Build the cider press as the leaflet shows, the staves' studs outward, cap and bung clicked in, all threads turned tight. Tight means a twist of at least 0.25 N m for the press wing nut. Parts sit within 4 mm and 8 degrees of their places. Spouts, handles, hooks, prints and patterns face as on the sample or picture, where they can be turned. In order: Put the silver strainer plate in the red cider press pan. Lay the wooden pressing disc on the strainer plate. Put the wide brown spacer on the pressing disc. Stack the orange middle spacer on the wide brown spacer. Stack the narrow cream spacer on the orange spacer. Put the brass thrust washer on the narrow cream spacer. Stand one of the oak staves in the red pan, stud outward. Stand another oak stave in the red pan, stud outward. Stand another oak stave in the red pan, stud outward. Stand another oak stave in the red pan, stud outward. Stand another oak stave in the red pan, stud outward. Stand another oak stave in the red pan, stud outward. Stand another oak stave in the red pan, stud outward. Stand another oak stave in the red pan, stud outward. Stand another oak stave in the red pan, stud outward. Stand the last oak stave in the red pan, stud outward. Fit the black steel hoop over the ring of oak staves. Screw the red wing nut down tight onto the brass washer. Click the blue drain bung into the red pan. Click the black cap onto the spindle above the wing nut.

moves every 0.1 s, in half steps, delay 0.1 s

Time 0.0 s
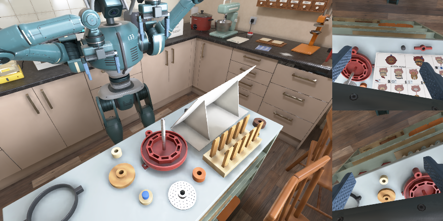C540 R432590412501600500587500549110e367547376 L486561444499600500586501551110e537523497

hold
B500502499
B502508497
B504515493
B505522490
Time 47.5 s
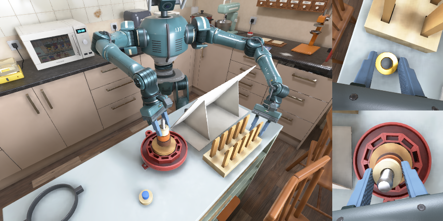C540 R494626363524595482443499418053e432562429 L605656390465587466429499570035e617583479

R500496500e500500500 L498396500e513444517
R496482504e494490504 L500376500500496500500e513440519
R490468507500502500500 L500370498e505444514
R479464521500508500500 L498366498500496500500e501446510
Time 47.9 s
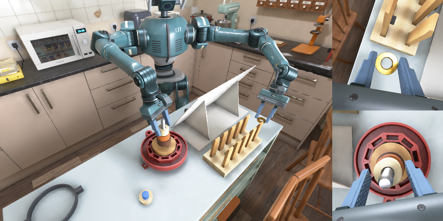C540 R493623363524595482443499418055e430560429 L605631389466587465427500569035e619571483

R468468534500516500500 L492368494500496500500e494446502
R451474556500528500500 L475378481500496500500
R440482575500540500500 L452394464500496500500
R430484587500546500500 L425422442500496500500
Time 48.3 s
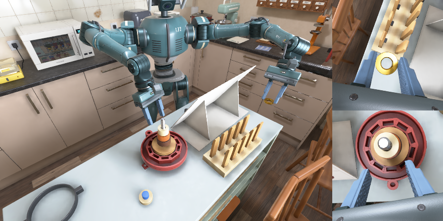C540 R484617375520595477427499431055e416550436 L599605385467587464425499566035e615560480

R427484590500548500500 L408454427500496500500
R434486583502544500500e425478550 L398482421500496500500
R442488569502538500500e440492541 L394496419498496500500
R457492552502528502500e458496530 L392500421498496500500
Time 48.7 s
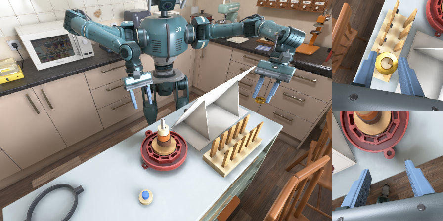C540 R470614392513595471409500458055e400544447 L578598369468587463423499564035e598557464

R472494533502518502500e471504519 L390502426498494500500
R487498515 L383504440
L376508456500496500500
R500500500500500500500 L373508476500496500500
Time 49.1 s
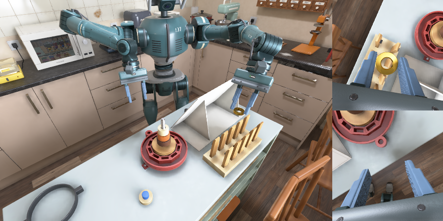C540 R466613397510595471406499465055e396544449 L552599356469587462421499562035e575559451

L370510494498496500500
L371510508498496500500
L371512518500496500500
R500500500 L371512522500496500500
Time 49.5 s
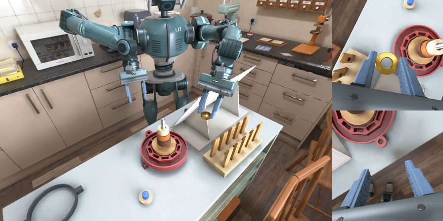C540 R466613397510595471406499465055e396544449 L524602356471587460419500559035e565558449

L371512524e440486497
L385510522500498502500
L401510519500496502500
L433514511
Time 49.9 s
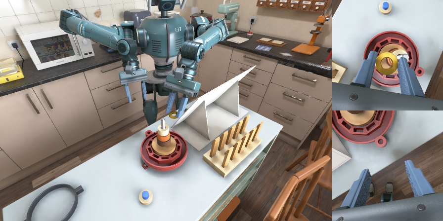C540 R466613397510595471406499465055e396544449 L499604361471587459418499557035e552556449

L464518506
L486512501
hold
hold
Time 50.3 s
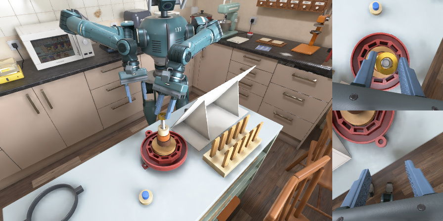C540 R466613397510595471406499465055e396544449 L494606362471587459418499557035e548558449

hold
L502510500
L500522500
L500530500
L500532500
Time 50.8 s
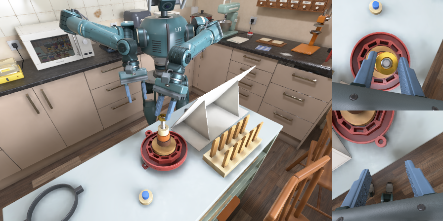C540 R466613397510595471406499465055e396544449 L494610362471587459418499557035e549559448

L500538502
L500542502
L500536500
L500524498
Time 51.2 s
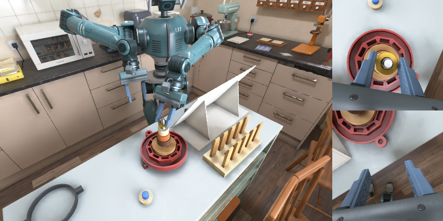C540 R466613397510595471406499465055e396544449 L494618362471587459418499557035e550563447

L500512500
hold
hold
hold
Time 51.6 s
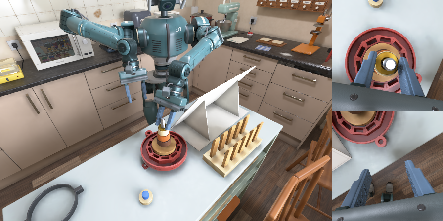C540 R466613397510595471406499465055e396544449 L494620362471587459418499557035e550563447

L500502500500500500514
hold
hold
hold
L502492502
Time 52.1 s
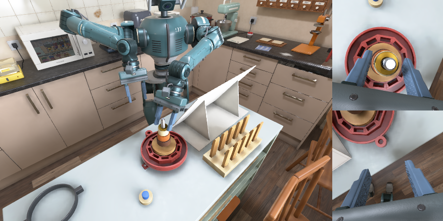C540 R466613397510595471406499465055e396544449 L494620362471587459418499557049e550564447

L506478506
L506456508
L504432506
L500418502
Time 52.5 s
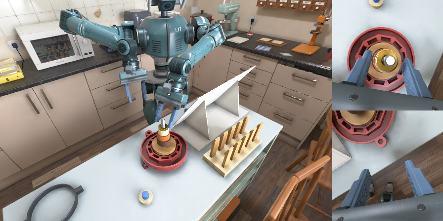C540 R466613397510595471406499465055e396544449 L495614363471587459418500557049e552558448

L500416500
L500430502
L500450500
L500470498
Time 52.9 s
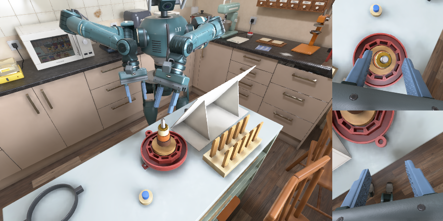C540 R466613397510595471406499465055e396544449 L495597363471587459418499557049e550553450

hold
hold
hold
hold
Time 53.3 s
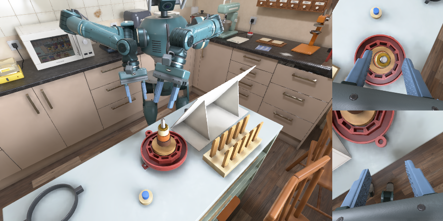C540 R466613397510595471406499465055e396544449 L495595363471587459418499557049e549553450

hold
B502497500
B505491500
B509485501
B512480501
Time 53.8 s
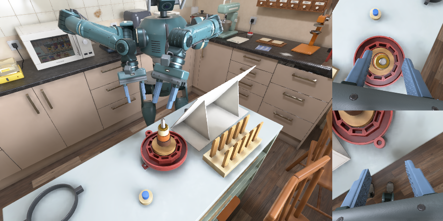C540 R463613395510595470406499465055e393544447 L492595361471586459418499557049e546553448

B514476501
L500500500 B517471500
B519468500
B520466501
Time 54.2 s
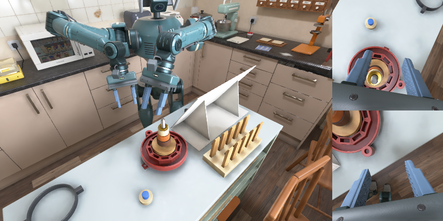C540 R453613385510595470406499465055e383544438 L482595352471587459417499556049e536552439

B521465501
B521464501
B521465501
B520467501
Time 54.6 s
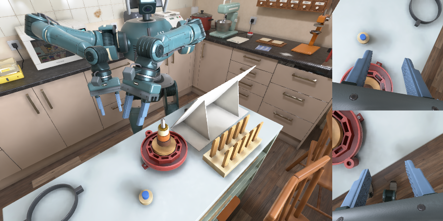C540 R439613374510595471406499465055e370544426 L469595340472587459417499556049e522552427

B518470501
B515474501
B513478500
B510483500
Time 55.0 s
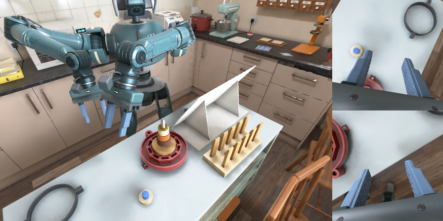C540 R429613365510595471406499465055e359544416 L459595331472587459417499556049e512552418

B507489500
B503495500
hold
hold
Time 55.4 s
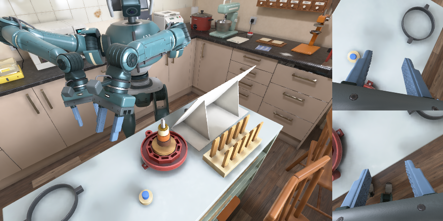C540 R427613362510595471406499465055e357544414 L456595329472587459417499556049e509553416

hold
hold
L518500505502502498485
L539500512504504496500
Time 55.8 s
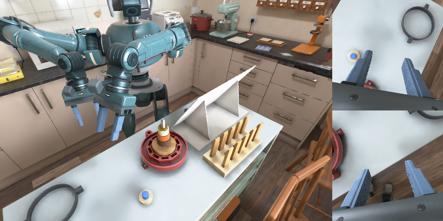C540 R427613362510595471406499465055e357544414 L457595329472587460418500557047e511552416

L569500519508506494500
L593502527512508493500
L611502532514510491500
L618502534515510489500
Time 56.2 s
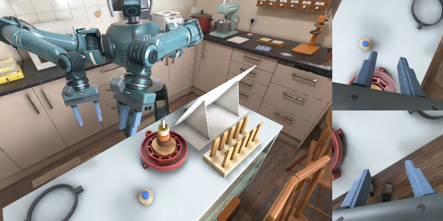C540 R427613362510595471406499465055e357544414 L476595334475591468421499561034e525550418

L624502536515510487500
L624502536515510487500
L624508536515512487500
L622518534515512487500e553500523
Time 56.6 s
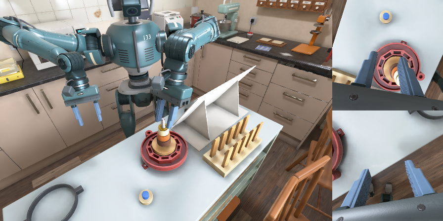C540 R427613362510595471406499465055e357544414 L503596342481596479426500567034e541549423

L618536534517512485500
L612550534517512485500
L605568529515510485500
L599578527513510485500
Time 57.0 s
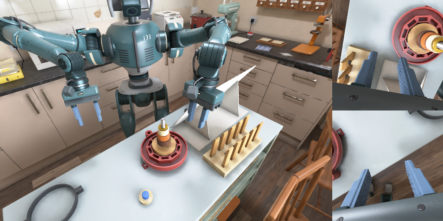C540 R427613362510595471406499465055e357544414 L527606349491599492432500573034e551552427

L585580524511510487500
L571570522511510489500
L551552515508506490500
L534534510504504494500
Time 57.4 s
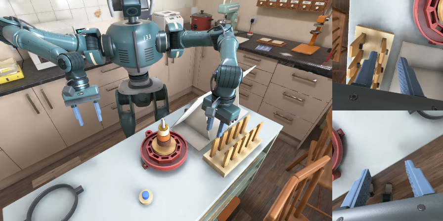C540 R427613362510595471406499465055e357544414 L543621354499600500437499578034e556559428

L516516505
L504504502500500498500
L500500500
hold
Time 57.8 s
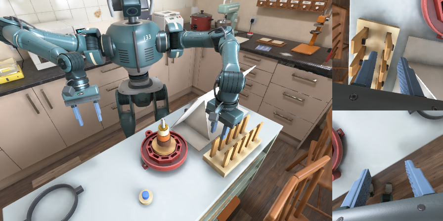C540 R427613362510595471406499465055e357544414 L545623355501600501438500578034e557560428

L500502498500500500488
L500518500
L498534500
L500544500
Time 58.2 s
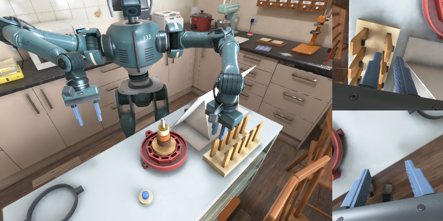C540 R427613362510595471406499465055e357544414 L545626355501600501438500578022e557560428

L500544500
L500538502
L500528500e498506498
L500516500
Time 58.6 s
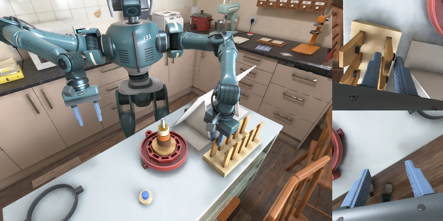C540 R427613362510595471406499465055e357544414 L545635355501600501438500578022e557565427

hold
hold
hold
L500498500500500500478
hold
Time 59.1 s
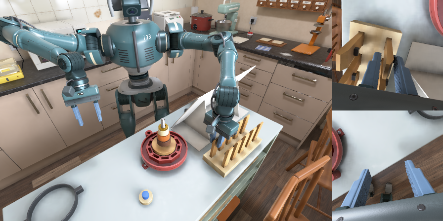C540 R427613362510595471406499465055e357544414 L545636355501600501438500578019e557564427

L500500500
hold
hold
hold
L500490500
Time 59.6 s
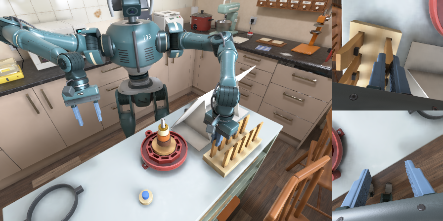C540 R427613362510595471406499465055e357544414 L545636355501600501438500578009e557564427

L500472500
L500448500500498500500
L498430500500494500500
L480420495500488500500
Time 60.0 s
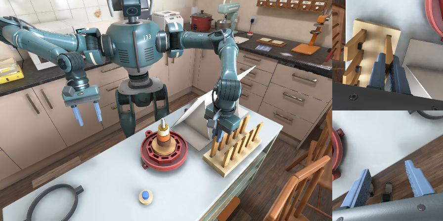C540 R427613362510595471406499465055e357544414 L545628355501600501437500578009e557562428

L451422488500480500500
L417438478500474500500
L391462473500474500500
L377482470500476500500
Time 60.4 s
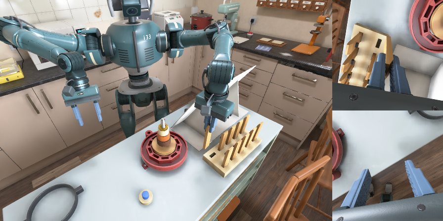C540 R427613362510595471406499465055e357544414 L529613351500600500424500565009e546555423

L373494468500476500500
L369500471500476500500
L369504481500476500500
L374508504500476500500e422500488
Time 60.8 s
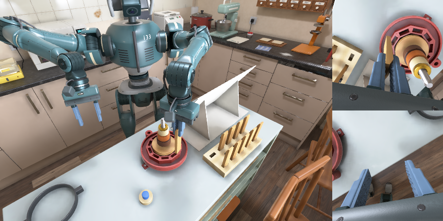C540 R427613362510595471406499465055e357544414 L501612345501600501413500550009e525557416

L378512532500474502500e456482500
L393516559500474502500
L410518580500474502500
L436518583500478500500
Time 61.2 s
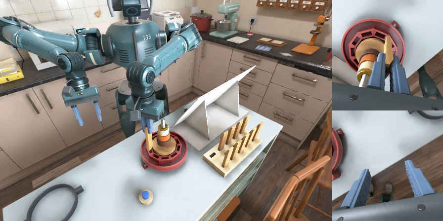C540 R427613362510595471406499465055e357544414 L477615356500600500405500533009e520551417

L460516572500484500500
L492516548502488502500
L529516521502492502500
L544520502
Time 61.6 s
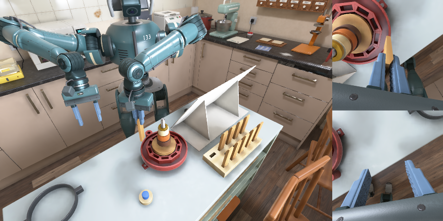C540 R427613362510595471406499465055e357544414 L474619367499600500403499524009e526547419

L536526496
L518522495
L506510496
L502502498
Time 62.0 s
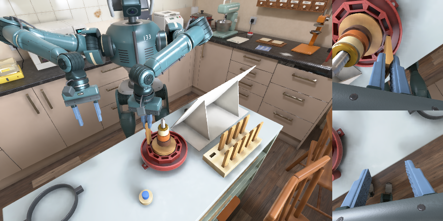C540 R427613362510595471406499465055e357544414 L479623366499600501403499523009e529549419

hold
hold
L500506502
L500512504
L502518502
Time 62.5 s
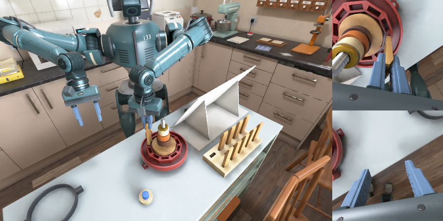C540 R427613362510595471406499465055e357544414 L479624367499600501403499523009e530550419

L502522500
L500526500
L500526500
hold
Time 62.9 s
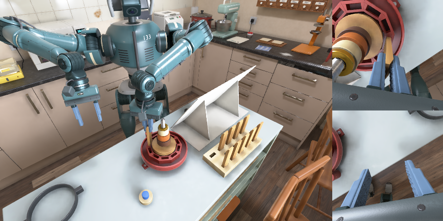C540 R427613362510595471406499465055e357544414 L480630367499600501403499523009e530552418

L500504500
hold
hold
L500500500500500500512
hold
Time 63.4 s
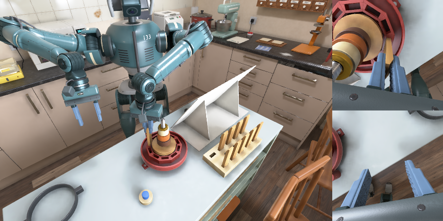C540 R427613362510595471406499465055e357544414 L480630367499600501403499523014e530553418

hold
hold
L500490500
L500474500
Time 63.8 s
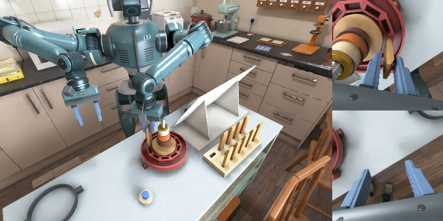C540 R427613362510595471406499465055e357544414 L480629367499600501403499523021e530552418

L500450500500500500513
L500428500498504500500
L508412496496512500500e505456520
L522404491494520502500
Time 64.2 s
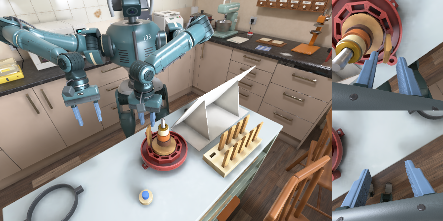C540 R427613362510595471406499465055e357544414 L480615366499600499404499527034e531545421

L549414482492524504500
L579436472490526503500
L602464465492526504500
L612488464492524504500
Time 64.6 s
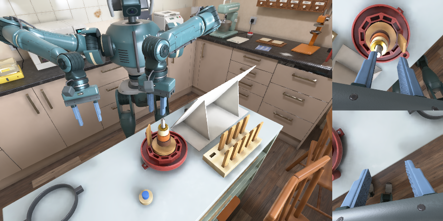C540 R427613362510595471406499465055e357544414 L496601361496600493411499545034e541542426

L614508464492524504500
L614520464492524504500
L612532464494522504500
L610542463494522504500e534538506
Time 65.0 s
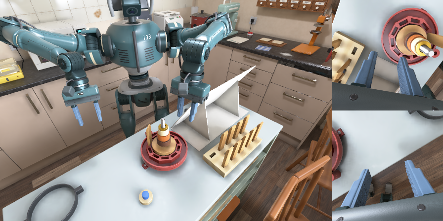C540 R427613362510595471406499465055e357544414 L517603354491599489419499558034e551547429

L604550465494524506500
L602554467492524506500
L596556471494522504500
L585552472494518504500
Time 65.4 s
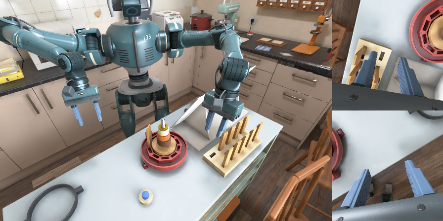C540 R427613362510595471406499465055e357544414 L543616346485598487431499572034e557560428

L565542477496516504500
L547528484496512502500
L526514491
L510506497
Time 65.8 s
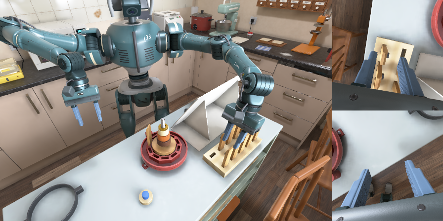C540 R427613362510595471406499465055e357544414 L553623343481597486437499578034e556567426

hold
L500500500500500500500
hold
hold
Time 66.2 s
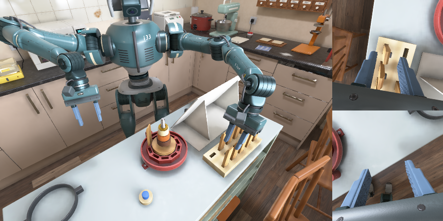C540 R427613362510595471406499465055e357544414 L554623343481597486438500578034e555567425

hold
L500518500500500500488
L500536500
L500546500
L500542500
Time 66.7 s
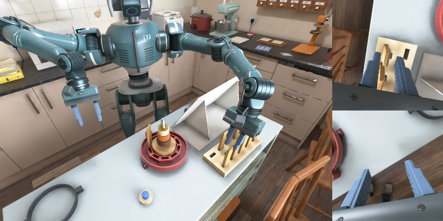C540 R427613362510595471406499465055e357544414 L554628343481597486438500578022e556570425

L498538500
L500528500
L500516500
hold
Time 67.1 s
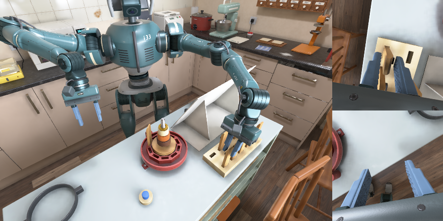C540 R427613362510595471406499465055e357544414 L554635343481597486438500578022e556573425

hold
L498500500500500500478
hold
L500500500
